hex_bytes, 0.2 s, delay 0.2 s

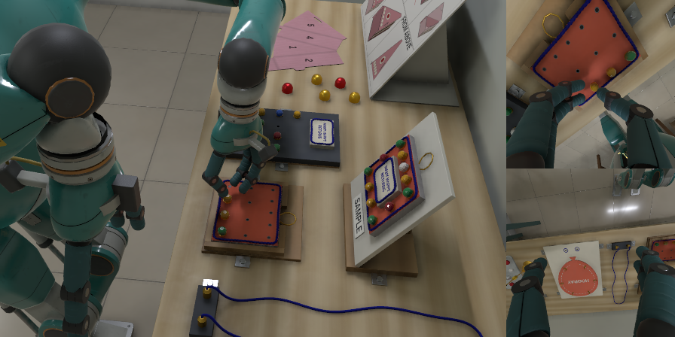R -132 480 364, 0 100 0, 15 0 99, 126, tips 0 -75 146, 12 74 147, -12 74 147. L -12 693 709, -6 100 -5, -77 -8 -63, 16, tips 0 18 145, 12 -16 146, -12 -15 146. Base. Camera 744, 2 68 74, 100 -3 0

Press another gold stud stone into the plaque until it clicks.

8008008008008008000008008008008008008008008008007F87E18F57F3804800DF0800800800800800800800800800800800800
